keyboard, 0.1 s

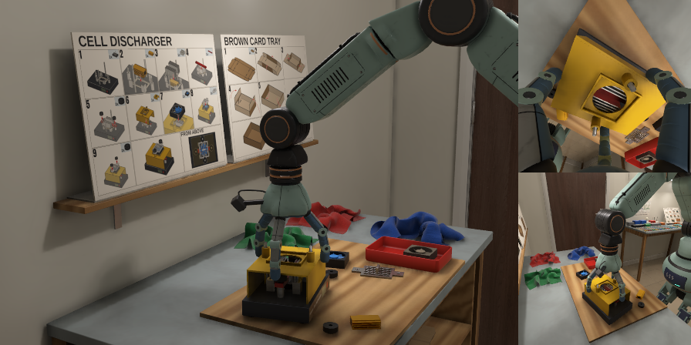R 47 395 1138, 1 100 0, 31 0 95, 131, tips 0 -74 147, 63 36 146, -64 37 146. Base. Camera 495, 0 20 98, 100 1 0

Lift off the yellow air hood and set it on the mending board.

> x19 thumb 0 6 1 index -8 -4 0 middle 8 -4 0
